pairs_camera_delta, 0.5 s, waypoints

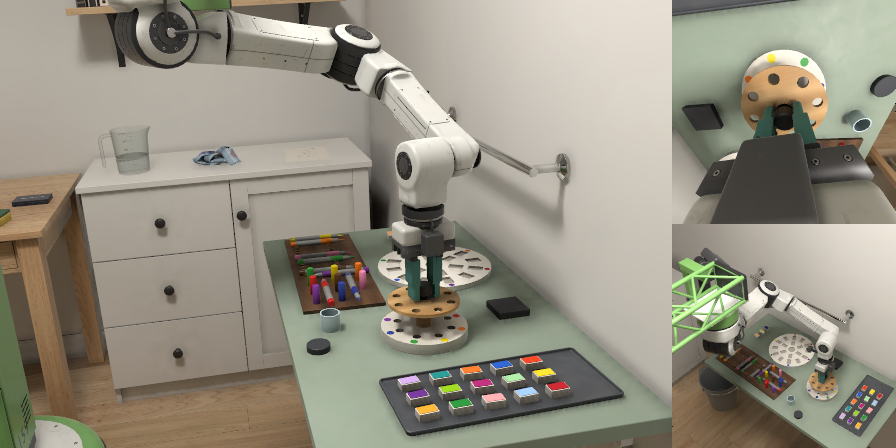R 150 113 1182, 5 95 31, -95 14 -28, 27. Base. Camera 1334, -5 -95 -32

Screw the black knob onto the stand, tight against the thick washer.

position x=+0 y=+0 z=+2 rotation rx=+3.7 ry=+61.4 rz=+20.0 grip=-27
